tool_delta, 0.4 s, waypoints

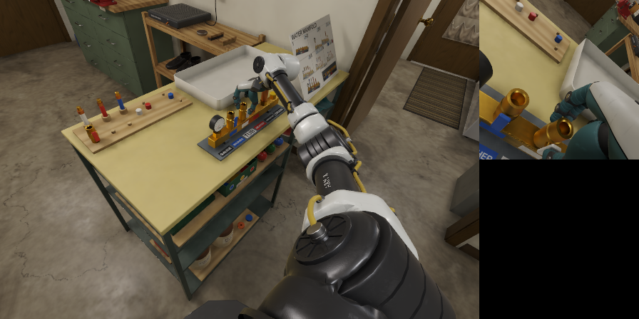R 48 495 720, -5 100 4, -76 -6 65, 32, tips 14 23 124, 24 70 125, 6 71 124, -10 43 56, -22 42 51. Base. Head -50 44. Camera 606, 4 73 68, 100 -6 0

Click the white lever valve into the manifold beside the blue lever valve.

R501497521501501500485t502525493i498488497m500487496r500500500l501499501 B500500500 E501500
